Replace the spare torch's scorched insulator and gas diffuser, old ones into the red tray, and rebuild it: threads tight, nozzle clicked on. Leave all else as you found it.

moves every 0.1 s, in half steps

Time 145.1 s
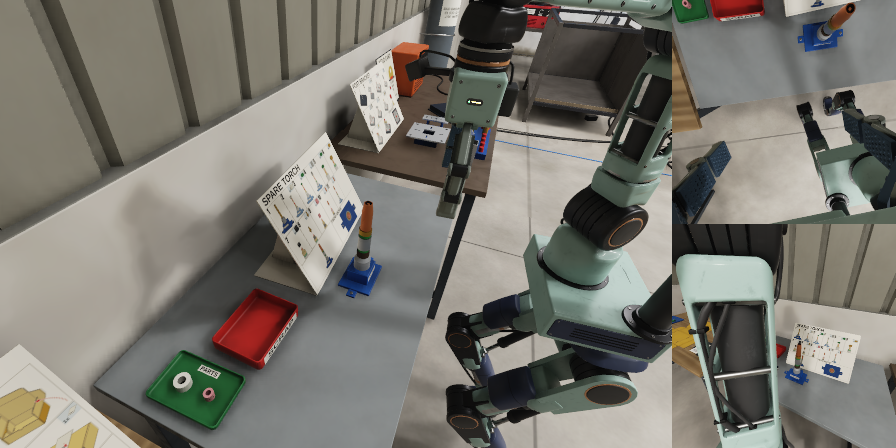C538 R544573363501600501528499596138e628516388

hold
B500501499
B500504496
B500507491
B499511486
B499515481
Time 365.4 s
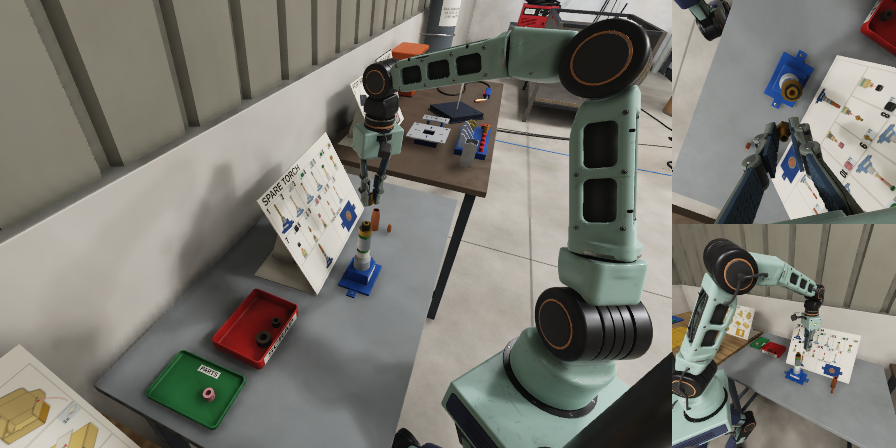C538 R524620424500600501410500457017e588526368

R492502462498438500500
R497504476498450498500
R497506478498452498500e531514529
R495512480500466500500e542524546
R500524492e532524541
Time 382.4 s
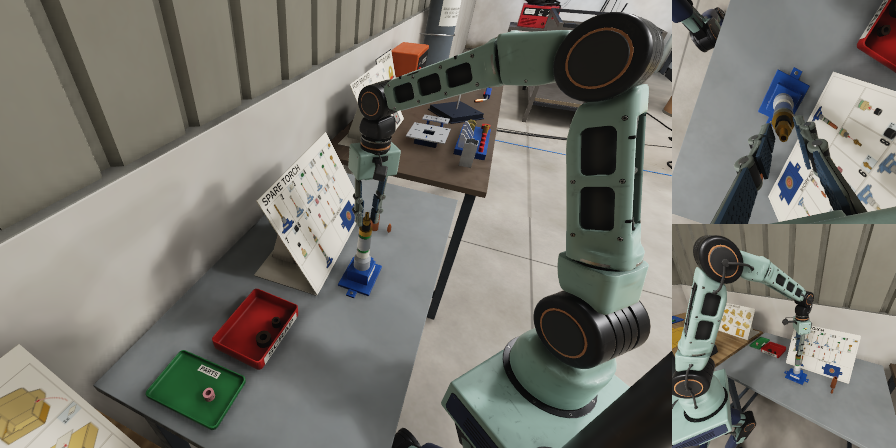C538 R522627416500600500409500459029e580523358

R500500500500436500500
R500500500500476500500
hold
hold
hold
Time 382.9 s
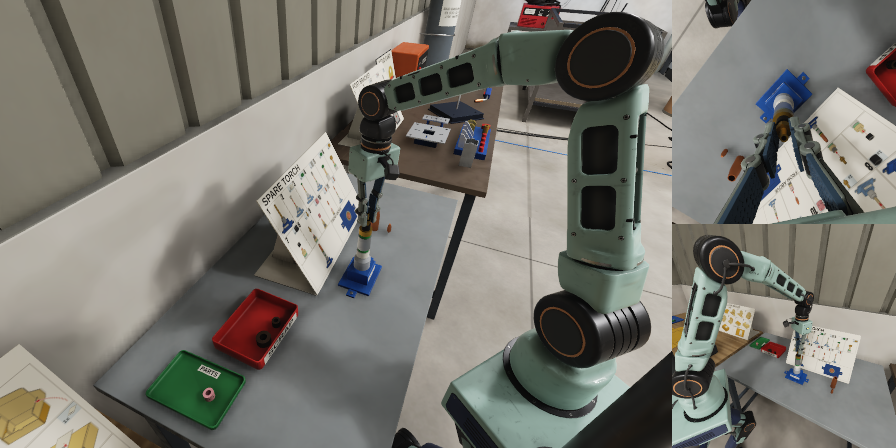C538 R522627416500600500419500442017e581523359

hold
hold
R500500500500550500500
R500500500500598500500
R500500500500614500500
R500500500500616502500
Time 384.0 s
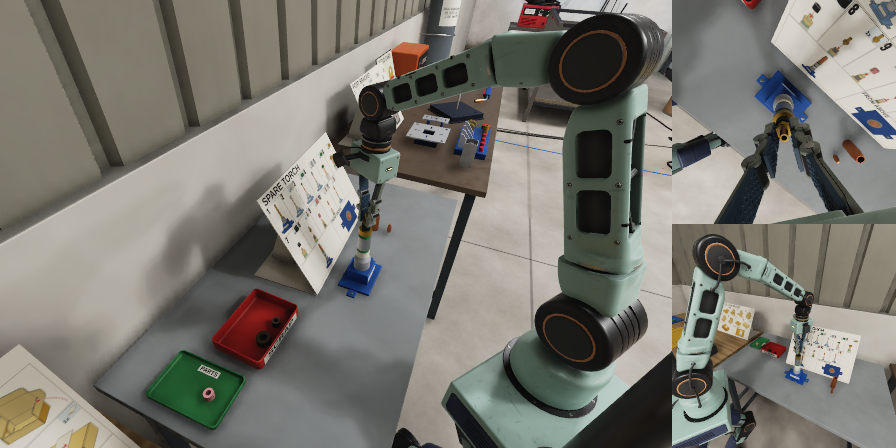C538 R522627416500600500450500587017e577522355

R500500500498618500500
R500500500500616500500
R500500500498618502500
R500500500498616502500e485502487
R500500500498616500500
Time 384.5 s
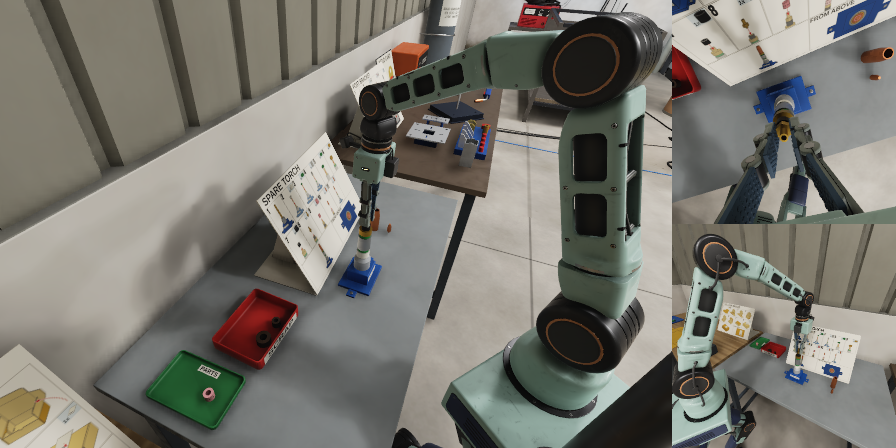C538 R522627416500600500555500583017e573522352

R498500500498616500500
R500500500498618502500
R498500500498618502500
R498500500498618502500
R498500500498620502500
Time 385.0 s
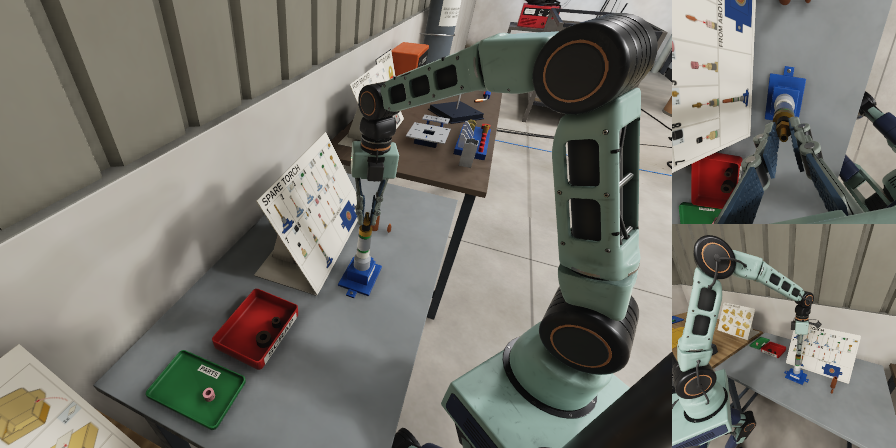C538 R522627416500600500600500490017e570523350

R498500500498618502500
R498500500498616502500
R498500500498616500500
R498502500500618500500
R498502500500618500500
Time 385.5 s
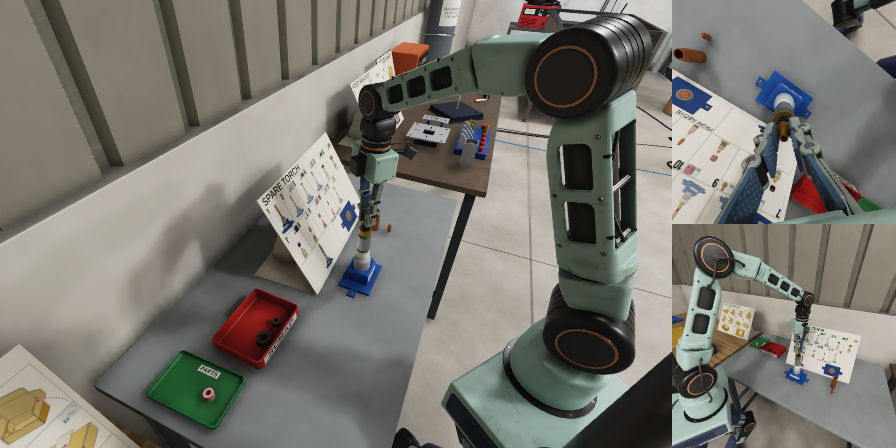C538 R522627416500600500536500407017e567523348

R498502500498618502500
R498502500498614502500
R498502500500586500500
R498502500500560500500
R498502500498548500500
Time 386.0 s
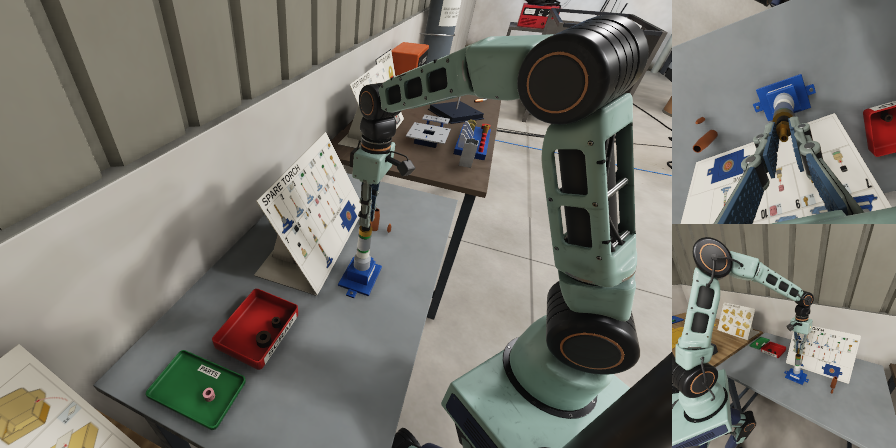C538 R522627416500600500451500413017e565523346

R498502500498542500500
R498502500500526500500
hold
hold
R498502500500502502515
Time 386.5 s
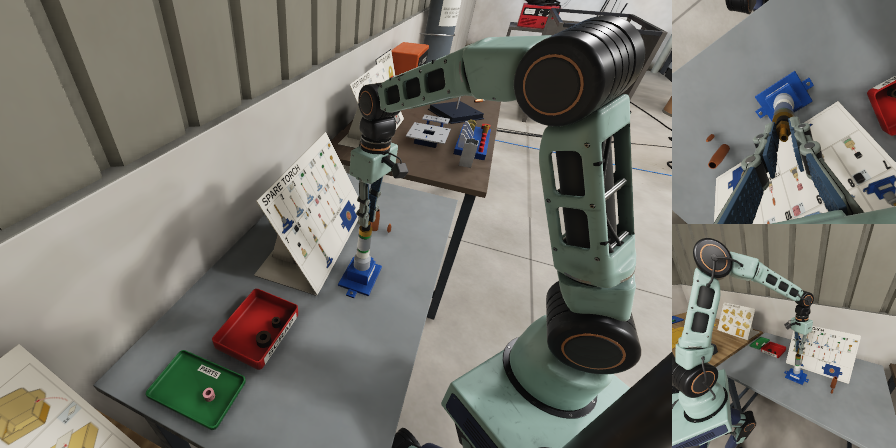C538 R522627416500600500436501423017e564524345

hold
hold
hold
hold
hold
R502480498
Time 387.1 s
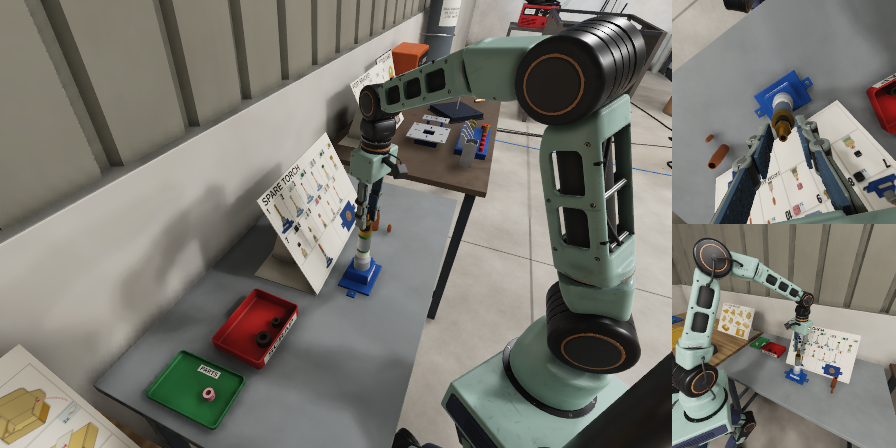C538 R522627416499600500435500424032e564524345

R500458498500498498500
R498440496500486498500
R492434492500472500500
R477450473500456500500
R460474454500444500506
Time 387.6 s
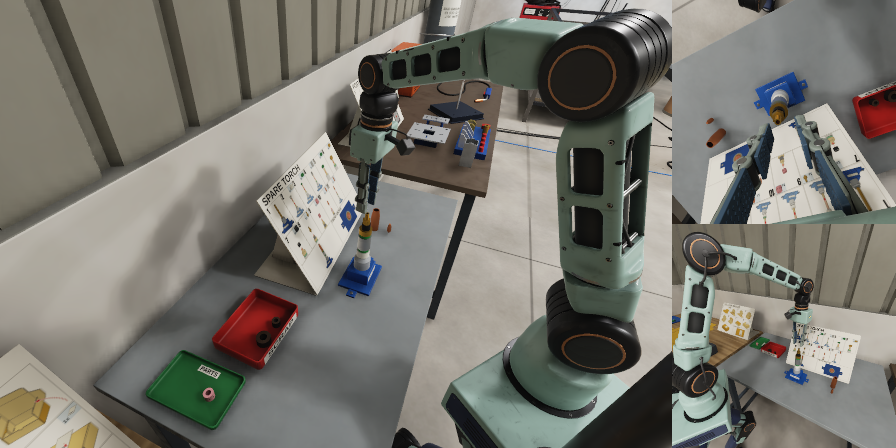C538 R520614413500600501452500413032e569521342

R441492436500440500500
R433498427500440498500
R429500421500440498500
R429500421498440500500
R429500421498440500500
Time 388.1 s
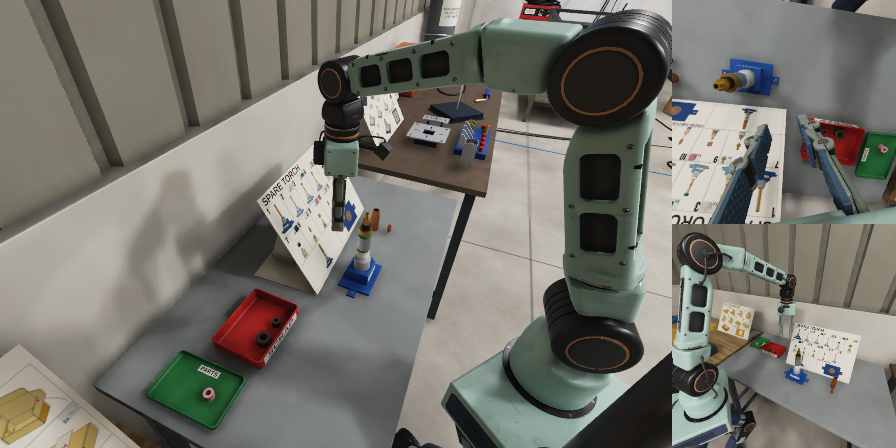C538 R502612394500600500506500400038e567521338

R427500421500438500500
R427502421500440502500
R427500421500440502500
R429500421500440500500
R429500421498440500500
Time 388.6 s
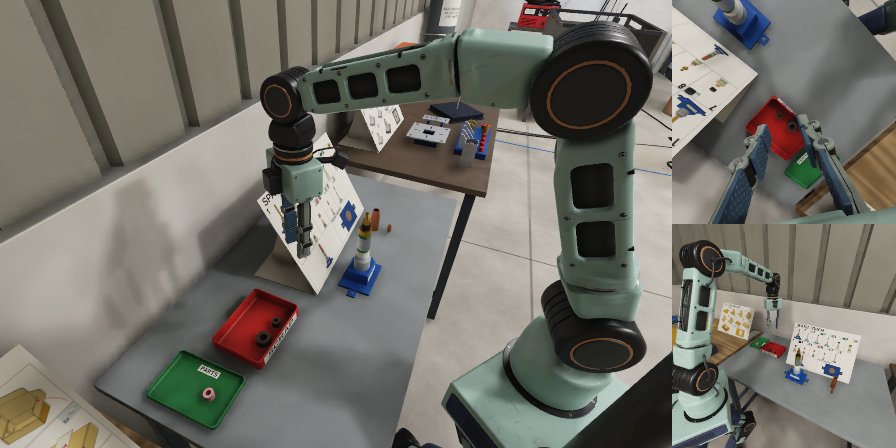C538 R482612373501600501559500419038e560524336

R429504421498438502500e457518486
R431508423500440502500
R429514421500440502500
R431524425500440500500
R431536427500440500500
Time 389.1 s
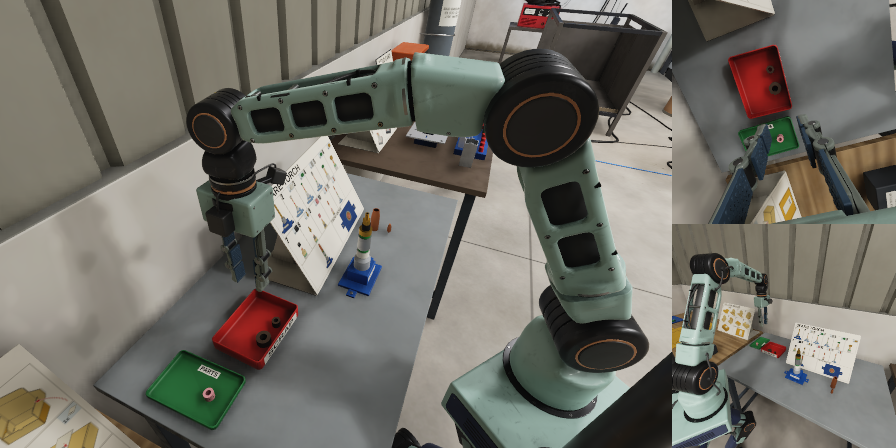C538 R463616352501600500594500465038e547530332

R435546429500440502500
R441558436498440502500
R448570444498440502500
R454582454500440502500
R462590460500440502500
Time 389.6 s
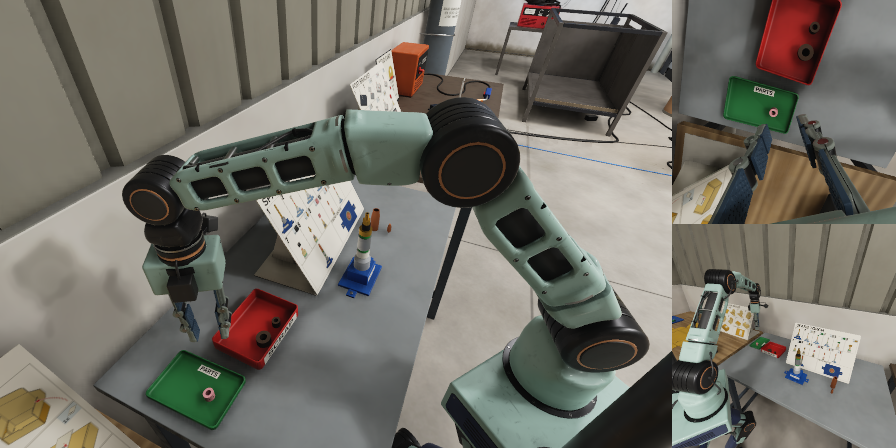C538 R447633336501600500598499521038e532542330

R473598471500440502500
R479600481500440502500
R487600487500440502500
R492596492500442502500
R496574496500456502500
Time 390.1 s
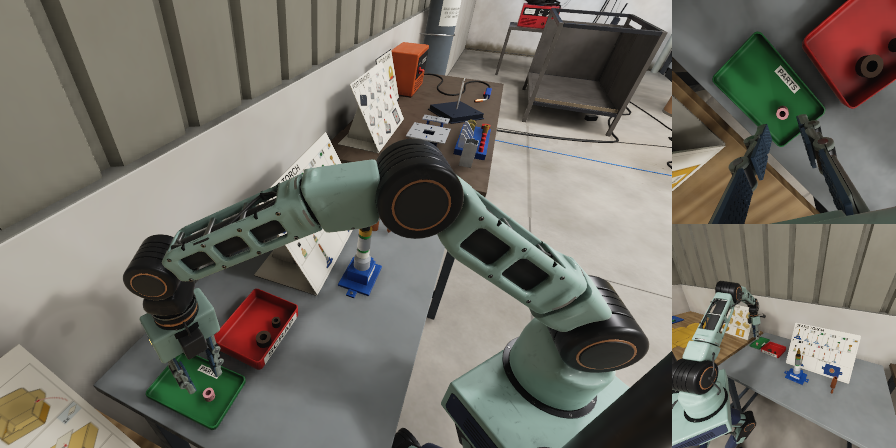C538 R442659330501600500571499570038e523554332

R498550500500472502500
R500526502
hold
R500500500498500500500
hold
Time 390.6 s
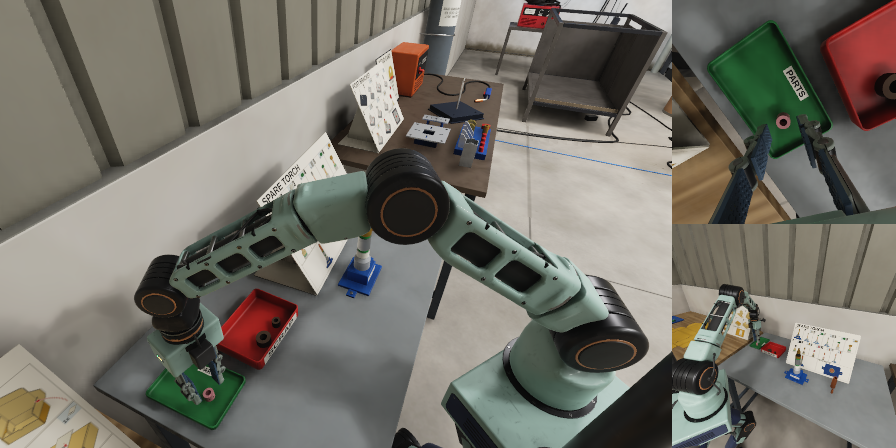C538 R442666330500600500562500579038e521557333

R500500500500500500500
R500502498
R498514500
R498530502
R498534502
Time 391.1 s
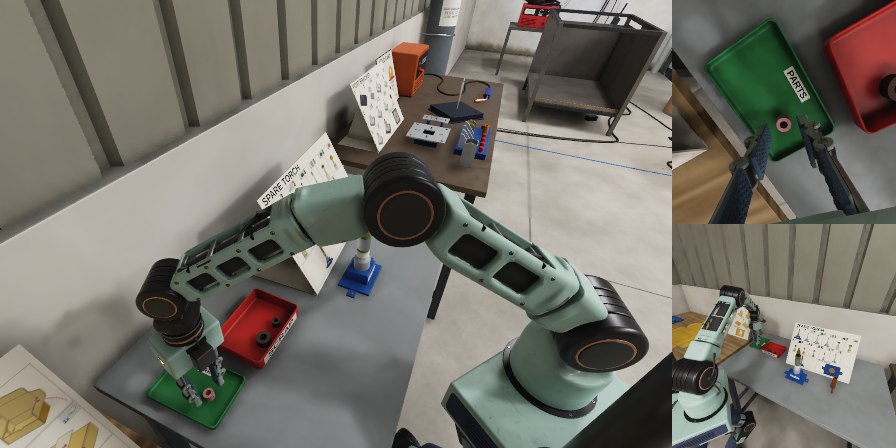C538 R442670330500600500562500579038e520558333

R500530500
R500518500
R500506500
hold
R500500500500500500475
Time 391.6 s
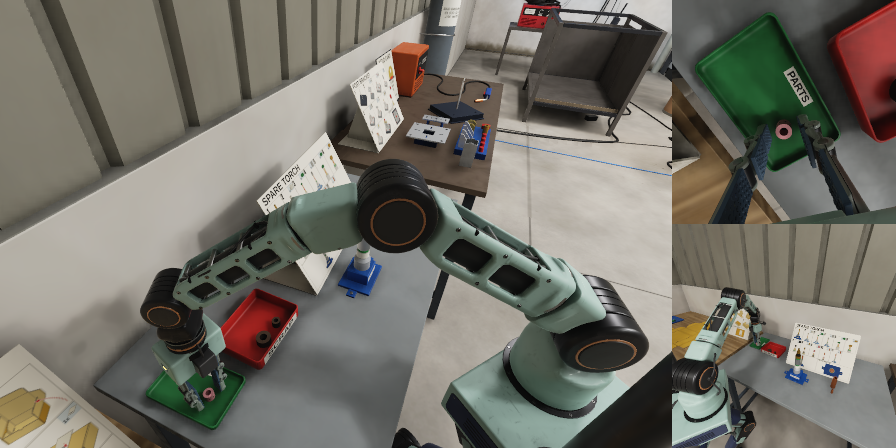C538 R442674330500600500562500579038e518560333

hold
hold
hold
hold
hold
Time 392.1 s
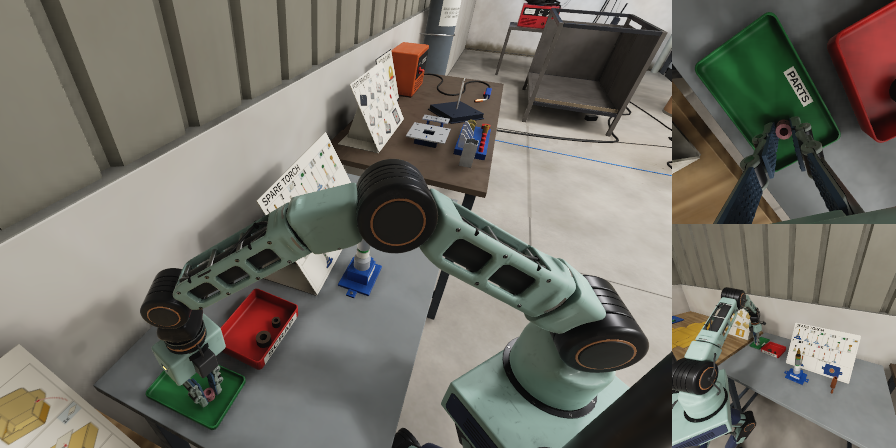C538 R442674330500600500562500579019e518560333

R500500500500500500494
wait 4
R500480500
R500454500
R502426502500498498500
R506408504498496496500
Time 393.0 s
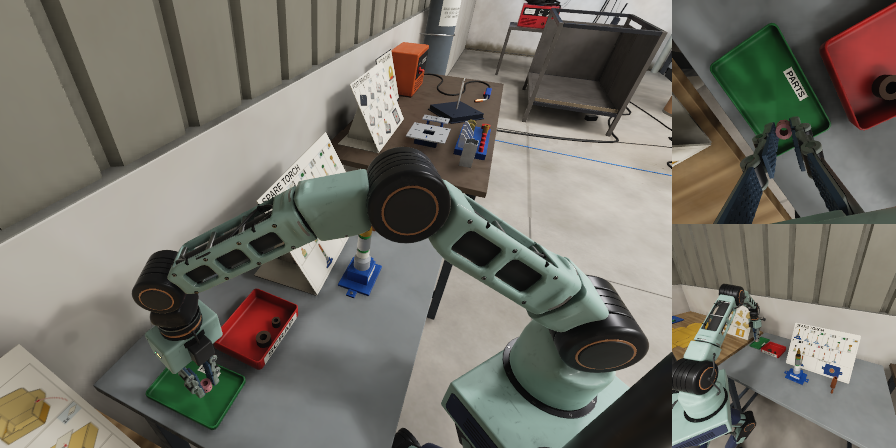C538 R442662331500600500561500579019e521556333

R510396510498496496500
R515392515498494496500
R521398523498494496500
R527402531498496494500
R538408540496496494500
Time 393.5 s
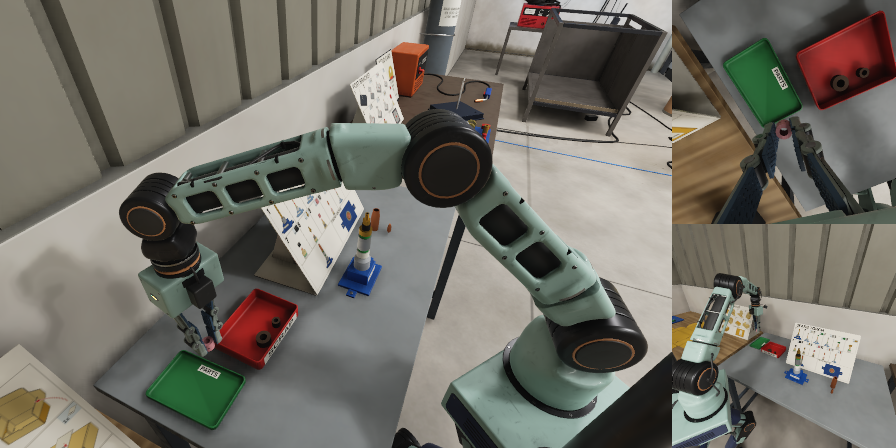C538 R447634337504600498557500582019e530545336

R546416550
R553426560498496496500
R559436566498494494500
R565452573498494494500
R569462577498496494500
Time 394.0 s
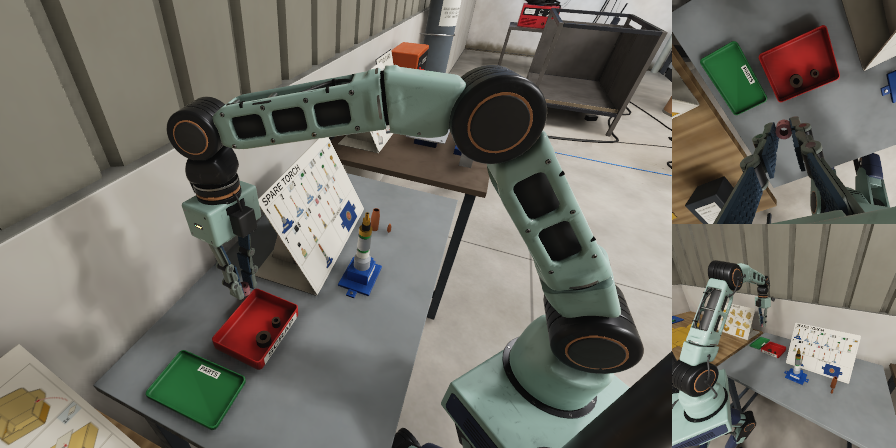C538 R463617354507600495553501585019e543534342

R571474579500496494500
R571484579500496494500
R571490581498496496500
R571494581498496496500
R573498583498494494500
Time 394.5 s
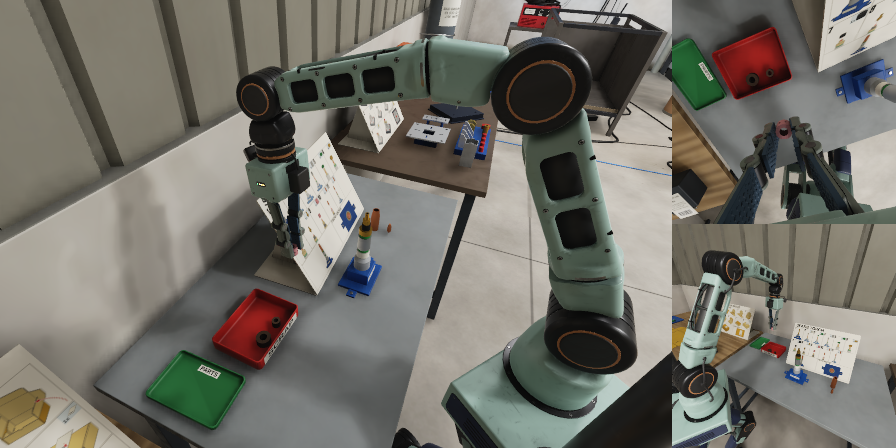C538 R483613375510599493550501587019e556528348

R573502581
R573502583500496496500
R573500583500496494500
R573498583500494494500
R571500583500494496500
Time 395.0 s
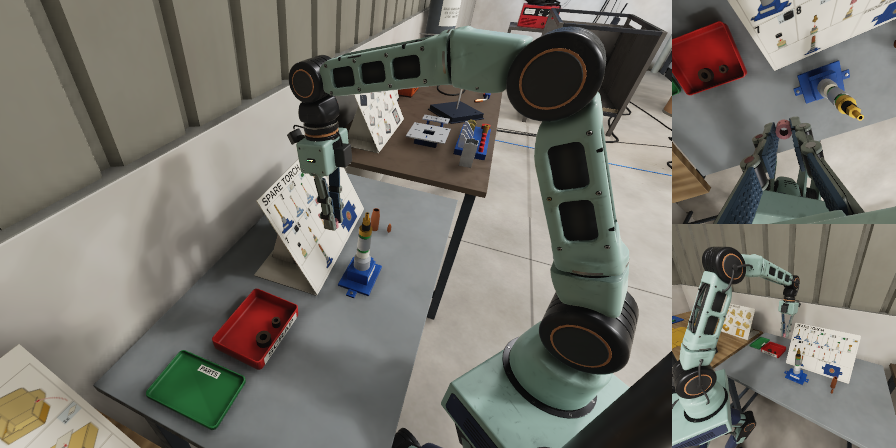C538 R503613398515599492546500589019e563526353

R573500583498496496500
R571502581498496494500
R563504571500496494500
R550506556500496496500
R529518533
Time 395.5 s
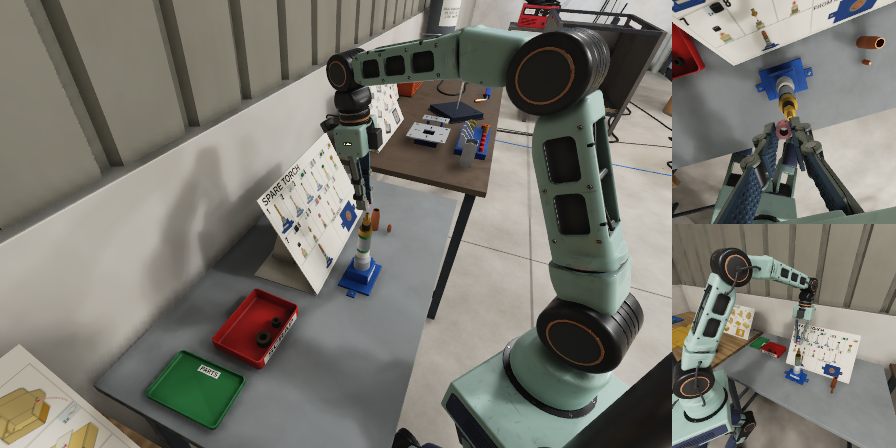C538 R520614416518598491543501590019e567527359

R513528513
R502522504
hold
hold
hold
R500502500
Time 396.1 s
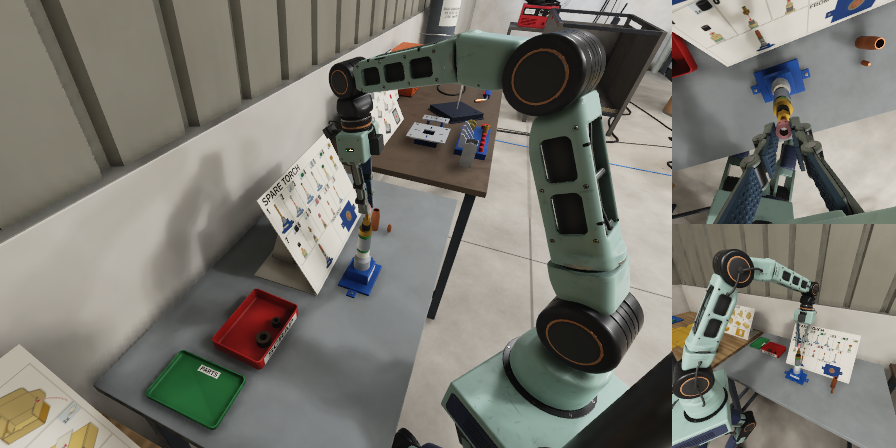C538 R521618417518598491543500590019e567528361

R500504500
R500508500500498498500
R500508500
R500506500500500500500
R504504498
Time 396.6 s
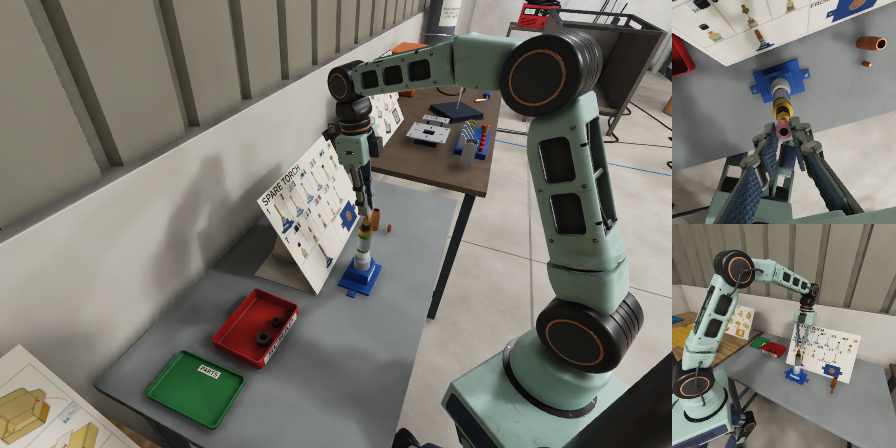C538 R521619417519598491542500591019e566528361

R506502498
R508504496
R508502496502500504500
R508502496504500510500
R508502496507500514500
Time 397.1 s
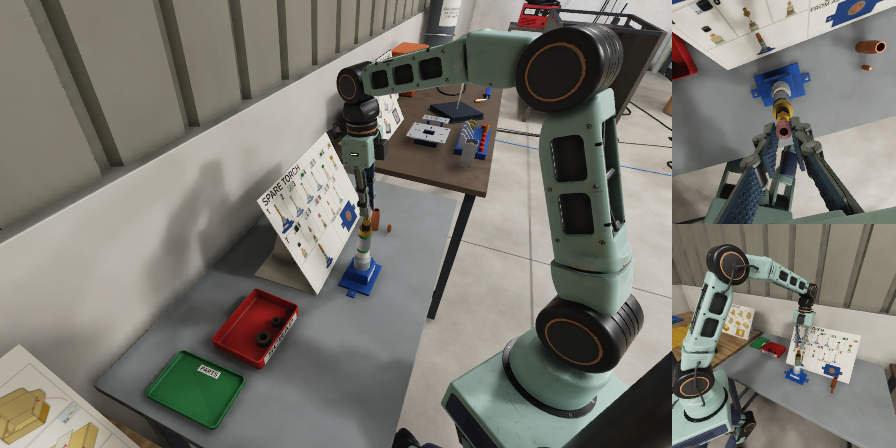C538 R522620416513599495542499591019e569526358

R506502498507500514500
R506502498505500514500
R504502498504500512500
R502504500504500510500
R500504500502500506500
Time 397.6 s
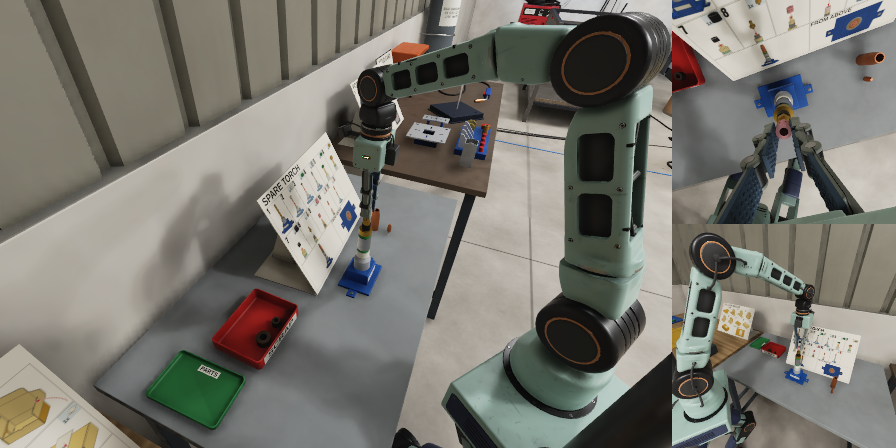C538 R522620416502600500542499591019e576522352

R498504500
R498502500
hold
hold
R500510500
R500520500
